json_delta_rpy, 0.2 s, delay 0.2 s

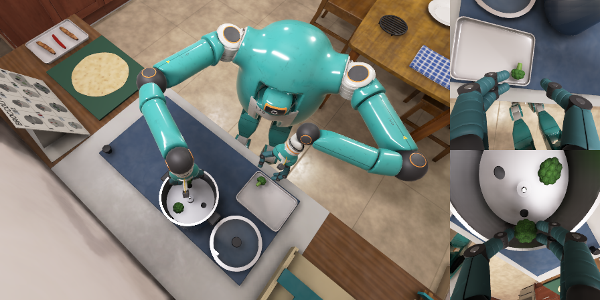R 527 -209 191, -8 -5 -100, 50 -87 1, 34, tips 0 -25 146, 12 26 147, -12 26 146. L 376 60 135, 33 -28 -90, -27 -94 19, 51, tips 0 35 146, 12 -33 147, -12 -34 147. Base. Camera 731 -32 1028, -39 -10 -92, -33 94 4

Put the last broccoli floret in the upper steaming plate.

{"right": {"grip": 0.16}, "left": {"position": {"x": 3.1, "y": -1.8, "z": -17.6}, "rotation": {"roll": 1.1, "pitch": -0.7, "yaw": -0.9}}}
